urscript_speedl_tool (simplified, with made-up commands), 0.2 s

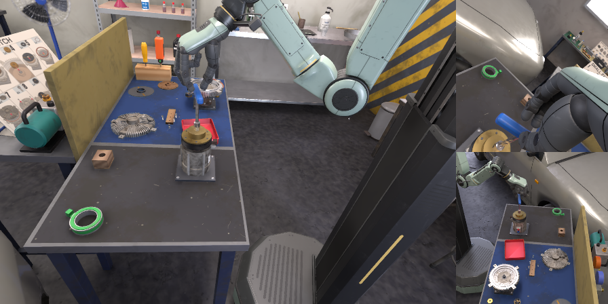R -62 271 649, -3 100 1, -97 -2 -26, 16, tips 19 36 148, 31 71 150, 8 71 150, -13 48 77. Base. Camera 582, 6 61 79, 100 -9 0

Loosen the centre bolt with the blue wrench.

speedl(in_tool([0.038, 0.057, -0.019, -0.07, 0.00, 0.12]), a=5)
rq_move(232)
set_thumb([0.000, 0.000, 0.000])
set_index([0.000, -0.014, 0.001])
set_middle([0.001, -0.014, 0.001])
set_ring([0.000, 0.000, 0.000])
set_base([0.000, 0.000, 0.00])
